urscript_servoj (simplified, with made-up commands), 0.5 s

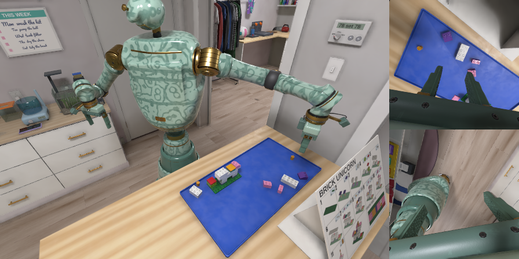R joints -8 47 5 145 161 165 145, 241 -336 148, -3 0 -100, 0 -100 0, 110. L joints -47 59 65 93 116 -124 92, 193 657 199, 1 0 -100, 96 -28 1, 45. Torso joints 374. Base. Camera 826 426 686, -76 -27 -60, -32 95 -3
right: servoj([-0.1397, 0.8273, 0.0915, 2.5282, 2.8086, 2.8760, 2.5262])
right: rq_move(0)
left: servoj([-0.8157, 1.0263, 1.1422, 1.6259, 2.0160, -2.1573, 1.5980])
left: rq_move(151)
set_torso([0.374])
set_base([0.000, 0.000, 0.0000])

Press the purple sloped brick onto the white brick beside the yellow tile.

right: servoj([-0.1379, 0.8300, 0.0909, 2.5291, 2.8095, 2.8784, 2.5269])
left: servoj([-0.7021, 1.0678, 0.9661, 1.2942, 1.8335, -1.9171, 1.7296])
set_base([0.000, 0.000, -0.0002])
